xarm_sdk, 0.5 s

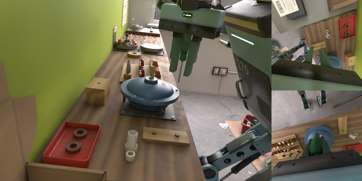R 340 -34 243, -1 1 -100, 1 100 1, 27. L 399 268 258, 1 -1 -100, 87 -50 1, 22. Base. Camera 484 689 387, 1 -91 -42, -99 -5 9
right.set_servo_cartesian([339.6, -33.9, 243.2, 179.5, -0.4, 179.5])
right.set_gripper_position(207)
left.set_servo_cartesian([399.2, 267.7, 258.0, 179.2, 0.1, 60.1])
left.set_gripper_position(168)
base.move(0.0, 0.0, 0.0)

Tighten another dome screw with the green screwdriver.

right.set_servo_cartesian([339.0, -35.0, 226.0, 180.0, -0.4, 158.4])
right.set_gripper_position(0)
left.set_servo_cartesian([399.1, 267.6, 257.9, 179.2, 0.1, 60.0])
